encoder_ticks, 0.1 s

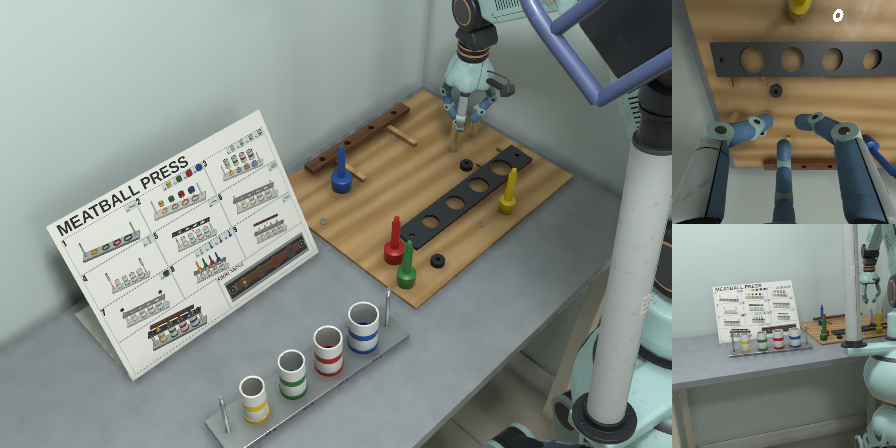R joints 2 25 91 0 55 -74, 514 -23 146, 0 0 -100, 32 95 0, 29, tips 0 -23 146, 19 11 146, -20 11 146. Torso joints 239. Base. Camera -393 835 1128, 59 -36 -73, -53 -85 0
2075,2337,3080,2050,2668,1206,29,0,-23,146,19,11,146,-20,11,146,239,0,0,2048

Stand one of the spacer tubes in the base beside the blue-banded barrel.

2127,2394,2994,2060,2694,1145,30,0,-23,147,20,12,146,-20,11,146,239,0,0,2048
